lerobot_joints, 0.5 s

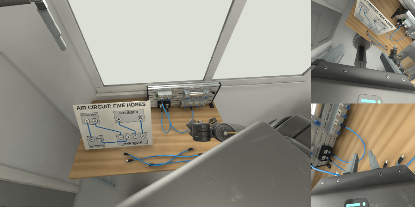R joints -9 54 -36 131 -7 -91 -45, 334 -399 142, 40 -39 -83, -90 -34 -28, 30. L joints 162 1 -139 95 -34 68 -172, 450 81 678, 0 0 -100, 0 -100 0, 110. Torso joints 918. Base. Head -27 51. Camera 118 -35 808, 56 -29 -78, -46 -89 0
{"right_j1.pos": -9.1, "right_j2.pos": 54.0, "right_j3.pos": -36.0, "right_j4.pos": 131.4, "right_j5.pos": -7.2, "right_j6.pos": -90.8, "right_j7.pos": -45.3, "right_grip.pos": 27, "left_j1.pos": 162.5, "left_j2.pos": 0.6, "left_j3.pos": -139.1, "left_j4.pos": 95.2, "left_j5.pos": -33.7, "left_j6.pos": 68.3, "left_j7.pos": -172.4, "left_grip.pos": 100, "t1.pos": 918.0, "forward.pos": 0.0, "left.pos": 0.0, "turn_left.pos": 0.0, "pan.pos": -27.1, "tilt.pos": 51.0}

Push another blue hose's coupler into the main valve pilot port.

{"right_j1.pos": -17.0, "right_j2.pos": 45.0, "right_j3.pos": -33.1, "right_j4.pos": 127.9, "right_j5.pos": 4.8, "right_j6.pos": -101.8, "right_j7.pos": -46.7, "right_grip.pos": 27, "left_j1.pos": 162.5, "left_j2.pos": 0.6, "left_j3.pos": -139.2, "left_j4.pos": 95.1, "left_j5.pos": -33.7, "left_j6.pos": 68.4, "left_j7.pos": -172.5, "left_grip.pos": 100, "t1.pos": 917.4, "forward.pos": -0.1, "left.pos": 0.0, "turn_left.pos": 0.0, "pan.pos": -27.0, "tilt.pos": 50.9}
